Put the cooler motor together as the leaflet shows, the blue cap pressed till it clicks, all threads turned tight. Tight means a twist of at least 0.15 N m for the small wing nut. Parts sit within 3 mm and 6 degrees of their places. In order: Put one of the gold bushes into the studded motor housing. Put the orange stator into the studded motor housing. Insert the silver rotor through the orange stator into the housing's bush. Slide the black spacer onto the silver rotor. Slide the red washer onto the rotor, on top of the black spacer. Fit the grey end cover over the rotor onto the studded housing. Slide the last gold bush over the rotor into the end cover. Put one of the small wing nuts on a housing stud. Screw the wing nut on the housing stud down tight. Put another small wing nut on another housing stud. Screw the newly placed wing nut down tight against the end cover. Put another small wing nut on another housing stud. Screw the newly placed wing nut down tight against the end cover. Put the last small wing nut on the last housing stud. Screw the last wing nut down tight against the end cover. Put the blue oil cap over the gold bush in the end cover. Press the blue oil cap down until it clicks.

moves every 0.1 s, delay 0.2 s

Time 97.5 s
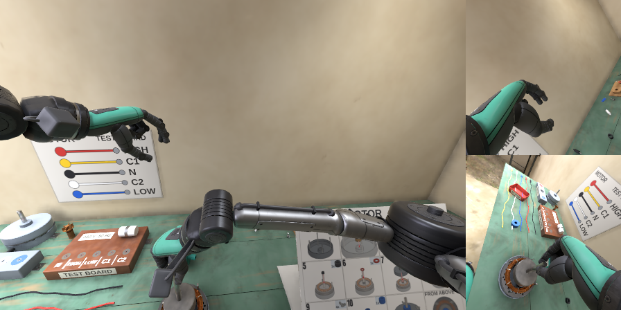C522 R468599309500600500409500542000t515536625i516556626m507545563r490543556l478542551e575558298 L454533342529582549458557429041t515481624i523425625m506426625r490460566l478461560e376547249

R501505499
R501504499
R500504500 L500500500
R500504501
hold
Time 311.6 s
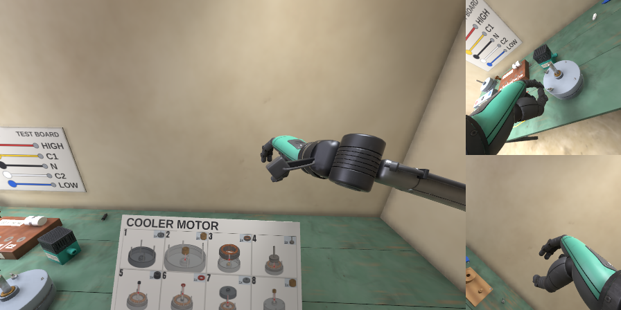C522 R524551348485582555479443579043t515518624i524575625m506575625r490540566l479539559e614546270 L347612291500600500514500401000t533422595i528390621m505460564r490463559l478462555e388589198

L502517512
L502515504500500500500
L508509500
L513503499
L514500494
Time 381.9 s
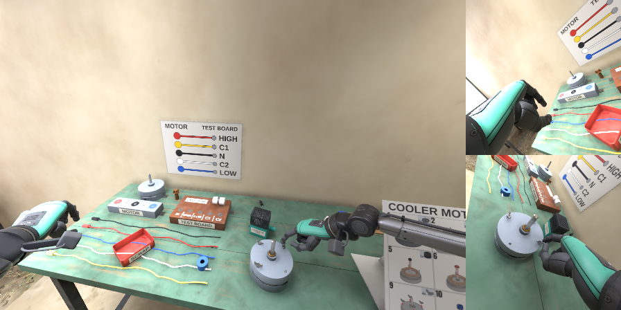C522 R556621340501600500435501576000t533578595i531612620m506540564r490538559l478538555e621549258 L394586337481582554528557423009t515471625i515437625m506456574r490460566l479461560e387592215

R495499485i499494503
R494493489i500493503
R494488496
R488490508i502494502
R482497518i502499500
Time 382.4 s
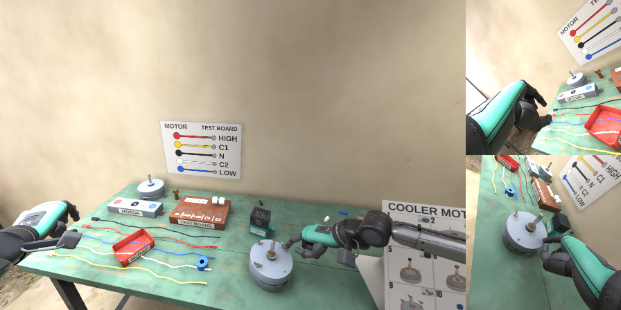C522 R556620334501600500436500577000t533578595i525612621m506540564r490538559l478538555e623549252 L394586337481582554528557423009t515471625i515437625m506456574r490460566l479461560e387592215

R486506515i502502499
R495512507i501503499
R505509504
R512503505
R515500502
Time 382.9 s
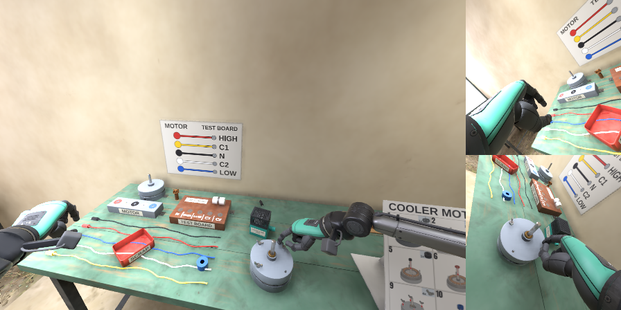C522 R551620340501600499435501576000t533578595i529609622m506540564r490538559l478538555e620550260 L394586337481582554528557423009t515471625i515437625m506456574r490460566l479461560e387592215

R516500497
R512500491
R508500486i498498501
R500500484i499497501
R494499485
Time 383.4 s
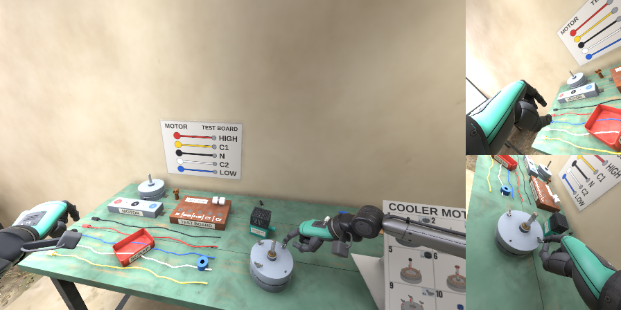C522 R557621339501600500435500576000t533578595i529613620m506540564r490538559l478538555e622550256 L394586337481582554528557423009t515471625i515437625m506456574r490460566l479461560e387592215

R494493490i501495502
R496488495i502494502
R497490499i503497501
Ri502500500
R500499500i501502499
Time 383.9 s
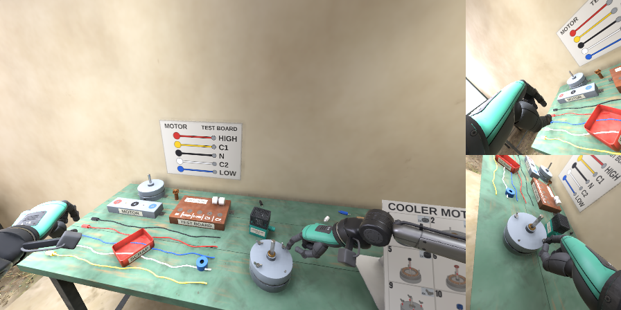C522 R556618334501600500436500577000t533578595i527608622m506540564r490538559l478538555e623549252 L394586337481582554528557423009t515471625i515437625m506456574r490460566l479461560e387592215

Ri500502499
R500499501
R495499506i500501500
R490500510
R488500512
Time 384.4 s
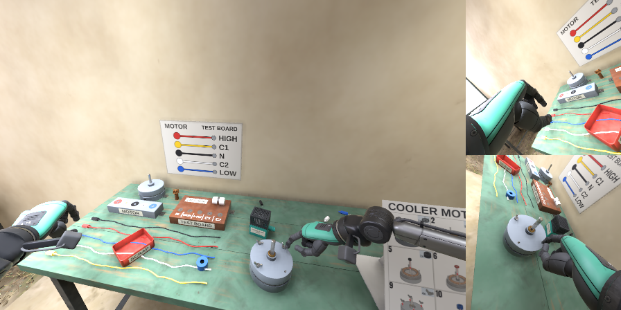C522 R556617334500600500436501576000t533578595i529609621m506540564r490538559l478538555e623549252 L394586337481582554528557423009t515471625i515437625m506456574r490460566l479461560e387592215

R489501512e494498515
R493507508
R499512503
R506509503
R511503506
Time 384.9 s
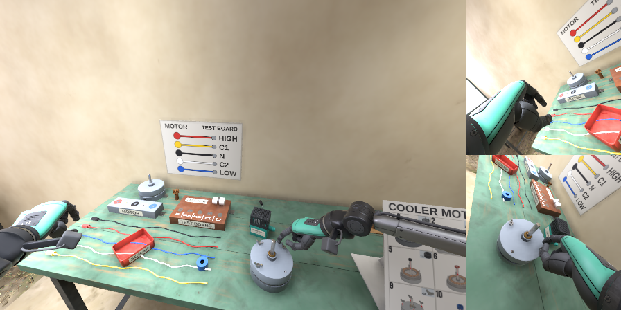C522 R551619340501600500435501576000t533578595i529610622m506540564r490538559l478538555e620549260 L394586337481582554528557423009t515471625i515437625m506456574r490460566l479461560e387592215

R514500503
R516500497
R513500491
R507500486i498497501
R500500484
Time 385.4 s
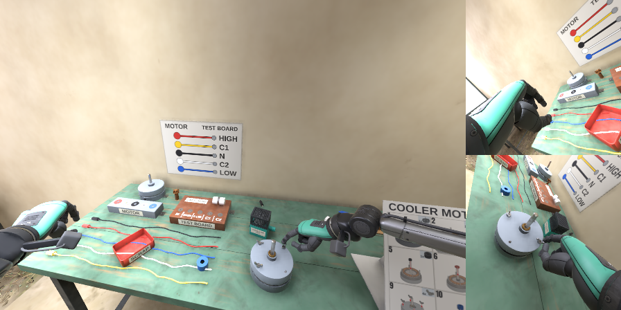C522 R557621340501600500435500576000t533578595i530613620m506540564r490538559l478538555e621549258 L394586337481582554528557423009t515471625i515437625m506456574r490460566l479461560e387592215

R494499485i499495502
R493493490i501494502
R494488497
R488490509
R481497518i503501500
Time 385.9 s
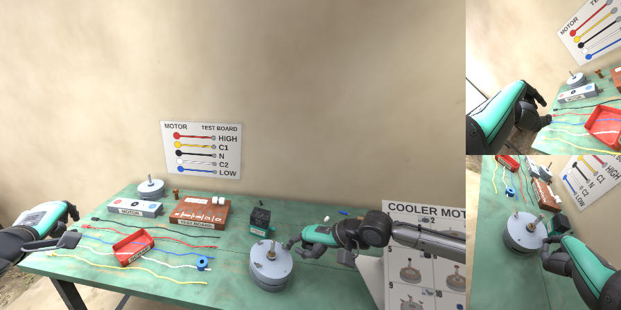C522 R556619334501600500436500577000t533578595i526607622m506540564r490538559l478538555e623549253 L394586337481582554528557423009t515471625i515437625m506456574r490460566l479461560e387592215

R486506515i502502499
R496512507i501502499
R506509504i500502499
R512502505
R515499502
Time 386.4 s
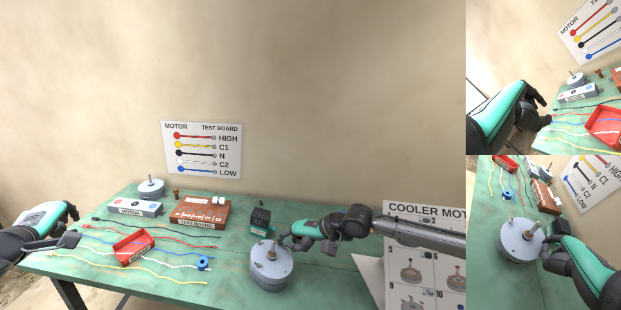C522 R551621340501600499435501576000t533578595i529609621m506540564r490538559l478538555e620550260 L394586337481582554528557423009t515471625i515437625m506456574r490460566l479461560e387592215

R515500497
R512500491i498498501
R508500486
R500500484
R494500485i499495502
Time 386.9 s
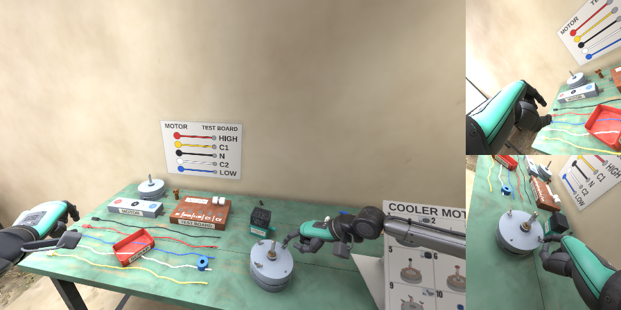C522 R557621339501600500435500576000t533578595i529614620m506540564r490538559l478538555e622550256 L394586337481582554528557423009t515471625i515437625m506456574r490460566l479461560e387592215

R494494490i500495502
R494488497i502495502
R487490509
R481497517i503500500e490498525
R486506515i501502499e491500521
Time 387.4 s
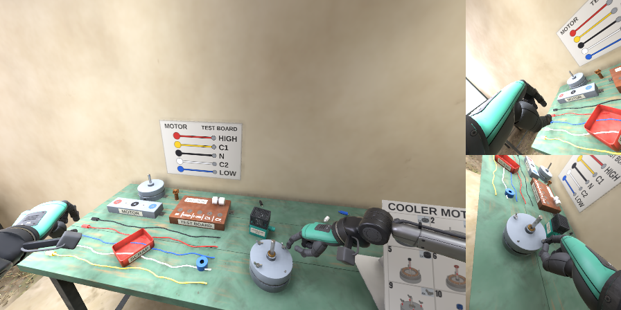C522 R555618335501600500436500577000t533578595i527607622m506540564r490538559l478538555e623549253 L394586337481582554528557423009t515471625i515437625m506456574r490460566l479461560e387592215

R496511507
R506510504
R512503505i500501500
R515500502
R516500497
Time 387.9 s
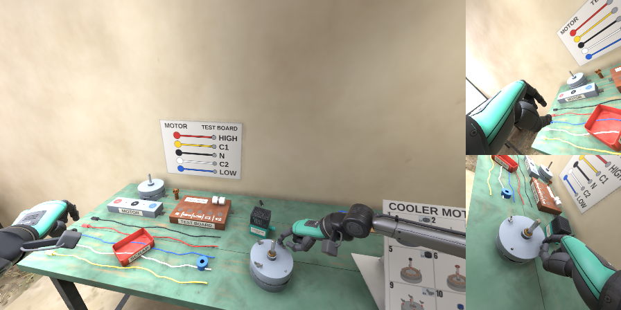C522 R552621341501600500435501576000t533578595i529610621m506540564r490538559l478538555e620549260 L394586337481582554528557423009t515471625i515437625m506456574r490460566l479461560e387592215

R512500491
R507500486
R500500484i499496502
R494499485i500495502
R493493490i502494502
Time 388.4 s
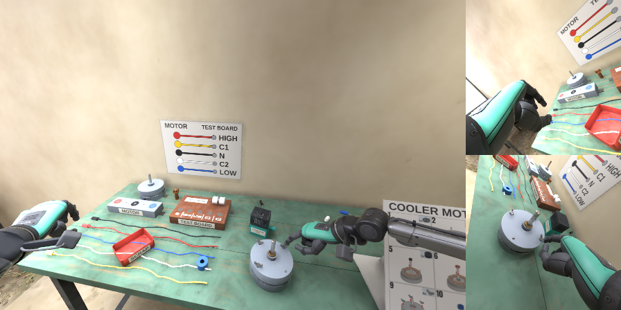C522 R558621337501600500436500577000t533578595i528614620m506540564r490538559l478538555e622549255 L394586337481582554528557423009t515471625i515437625m506456574r490460566l479461560e387592215

R495488495i502496501
R498489498i503498500
Ri502500500
Ri501502500
hold
